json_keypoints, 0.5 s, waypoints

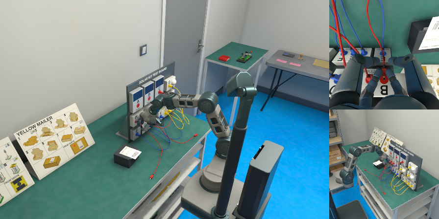R 625 -65 171, 50 1 -87, 59 73 35, 28, tips 0 -28 157, 28 0 158, 0 19 159, -18 0 159. Base. Camera -319 1044 1214, 49 -69 -53, -80 -60 4
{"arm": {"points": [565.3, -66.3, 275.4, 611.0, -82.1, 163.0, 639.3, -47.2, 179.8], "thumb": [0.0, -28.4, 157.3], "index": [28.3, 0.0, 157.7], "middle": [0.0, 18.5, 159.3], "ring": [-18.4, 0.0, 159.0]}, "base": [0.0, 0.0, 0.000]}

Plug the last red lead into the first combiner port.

{"arm": {"points": [581.0, -65.5, 275.4, 633.5, -75.8, 166.8, 652.6, -51.9, 178.8], "thumb": [0.0, -28.8, 157.2], "index": [28.2, 0.0, 158.1], "middle": [0.0, 2.0, 151.5], "ring": [-1.7, 0.0, 151.1]}, "base": [-0.2, 0.0, 0.000]}
